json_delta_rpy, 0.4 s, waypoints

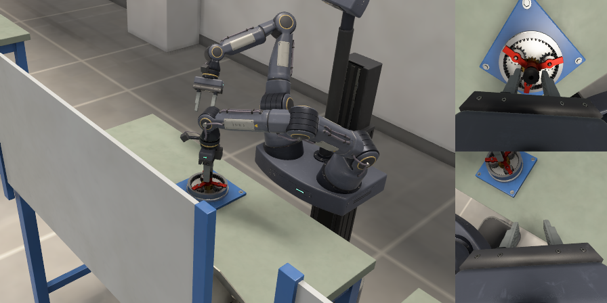R 299 -364 176, 47 33 -82, 57 -82 0, 48. L 480 -121 78, 0 0 -100, -81 -59 0, 41. Base. Camera 1565 1103 1208, -59 -61 -53, -74 67 5

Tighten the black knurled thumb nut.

{"right": {"position": {"x": 0.0, "y": 0.1, "z": 0.0}}, "left": {"position": {"x": -0.4, "y": -0.3, "z": -0.4}, "rotation": {"roll": 0.2, "pitch": 0.0, "yaw": 38.9}}}
